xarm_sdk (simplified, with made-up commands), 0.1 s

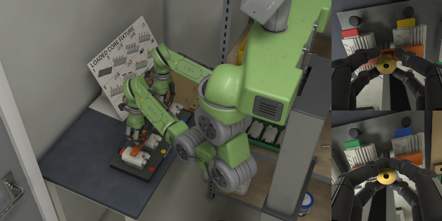R 458 -181 121, 0 0 -100, -17 -98 0, 0, tips 20 -6 145, 18 7 145, -18 7 145, -18 -8 146. L 458 19 115, 0 0 -100, -17 -98 0, 19, tips 19 18 147, 18 -18 146, -18 -18 146, -18 18 146. Base. Camera -150 957 1355, 33 -63 -70, -89 -45 -2
right.set_servo_cartesian([457.8, -180.9, 120.8, -179.8, 0.0, -10.0])
right.set_gripper_position(0)
right.move_thumb(19.7, -6.1, 145.4)
right.move_index(18.4, 7.4, 145.3)
right.move_middle(-18.4, 6.9, 145.2)
right.move_ring(-18.4, -8.2, 145.7)
left.set_servo_cartesian([457.7, 18.8, 115.1, 180.0, 0.1, -10.0])
left.set_gripper_position(131)
left.move_thumb(18.5, 17.9, 146.6)
left.move_index(18.4, -17.5, 146.3)
left.move_middle(-18.4, -18.4, 146.5)
left.move_ring(-18.4, 17.5, 146.2)
base.move(0.0, 0.0, 0.0)

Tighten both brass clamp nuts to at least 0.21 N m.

right.set_servo_cartesian([457.4, -181.1, 117.2, -179.8, -0.1, -10.0])
right.move_thumb(18.8, 1.7, 141.8)
right.move_index(18.4, -5.5, 139.8)
right.move_middle(-18.4, -4.7, 139.8)
right.move_ring(-18.4, 5.7, 139.6)
left.set_servo_cartesian([457.7, 18.9, 115.1, 180.0, 0.2, -10.0])
left.set_gripper_position(134)
left.move_thumb(18.5, 18.1, 146.7)
left.move_index(18.4, -17.9, 146.4)
left.move_middle(-18.4, -18.0, 146.3)
left.move_ring(-18.4, 17.9, 146.3)
base.move(0.1, 0.0, 0.0)
